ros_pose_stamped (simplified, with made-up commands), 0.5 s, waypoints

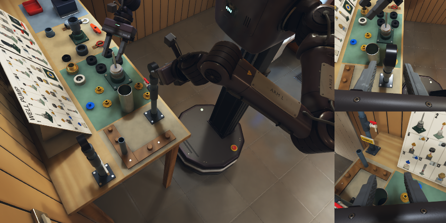R 536 -188 295, 66 45 -60, 57 -82 0, 46. L 445 9 355, 4 -71 -70, -100 -6 1, 46. Base. Camera 733 433 939, -32 -41 -85, -84 55 5
right_pose: {position: {x: 0.5356, y: -0.1882, z: 0.2946}, orientation: {x: -0.855, y: -0.267, z: -0.425, w: 0.130}}
right_gripper: {position: 0.0460}
left_pose: {position: {x: 0.4453, y: 0.0086, z: 0.3551}, orientation: {x: 0.672, y: -0.632, z: 0.279, w: 0.267}}
left_gripper: {position: 0.0455}
base: {forward: 0.0000, left: 0.0000, turn_left: 0.000}

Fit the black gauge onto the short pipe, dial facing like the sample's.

right_pose: {position: {x: 0.5362, y: -0.1883, z: 0.2943}, orientation: {x: -0.855, y: -0.267, z: -0.425, w: 0.130}}
left_pose: {position: {x: 0.4427, y: 0.0688, z: 0.3900}, orientation: {x: 0.672, y: -0.632, z: 0.278, w: 0.268}}
